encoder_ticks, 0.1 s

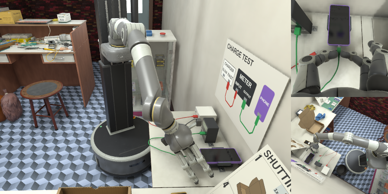R joints 9 77 -4 43 30 67 -29, 869 15 51, 28 54 -80, 90 -43 2, 5, tips 0 -16 158, 30 94 176, 0 12 161, -30 94 177. Torso joints 803. Base. Camera 1256 -397 644, -77 37 -52, 44 90 0
2146,2926,1998,2541,2392,2814,1716,5,0,-16,158,30,94,176,0,12,161,-30,94,177,803,0,0,2048

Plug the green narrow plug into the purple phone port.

2145,2928,1998,2537,2393,2815,1719,0,0,-6,151,30,95,176,0,-4,152,-30,95,176,803,0,0,2048
